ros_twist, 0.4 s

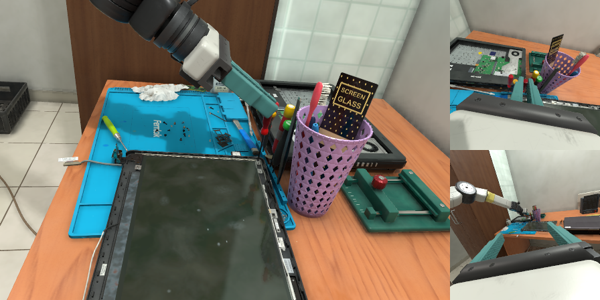R 562 -24 256, 30 95 -7, 95 -30 1, 110. L 802 685 117, 63 53 -57, 64 -77 -1, 11. Camera 1041 243 343, -48 69 -54, 77 62 12

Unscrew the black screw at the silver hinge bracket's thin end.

right_twist: {linear: {x: 0.001, y: 0.000, z: -0.001}, angular: {x: 0.00, y: 0.00, z: 0.00}}
right_gripper: {position: 0.110}
left_twist: {linear: {x: 0.002, y: -0.002, z: 0.000}, angular: {x: 0.00, y: 0.00, z: 0.68}}
left_gripper: {position: 0.000}
